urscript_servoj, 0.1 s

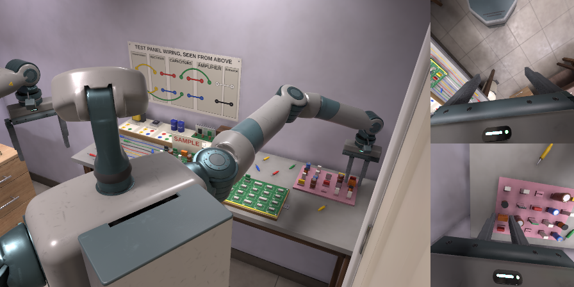R joints 107 67 100 59 70 72 121, 60 -939 43, 0 0 -100, 89 45 0, 38. L joints 104 17 -88 86 -77 97 -110, 623 27 254, 0 0 -100, 0 100 0, 128. Torso joints 647. Base. Camera -440 150 837, 68 -53 -51, -61 -80 2
servoj([1.8754, 1.1707, 1.7414, 1.0266, 1.2254, 1.2559, 2.1165]) # right
rq_move(180) # right
servoj([1.8123, 0.2955, -1.5272, 1.5002, -1.3473, 1.6979, -1.9178]) # left
rq_move(0) # left
set_torso([0.647])
set_base([0.000, 0.000, 0.0000])

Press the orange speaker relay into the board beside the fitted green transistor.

servoj([1.8633, 1.1764, 1.7711, 1.0235, 1.2198, 1.2370, 2.1187]) # right
set_base([0.000, 0.000, 0.0001])
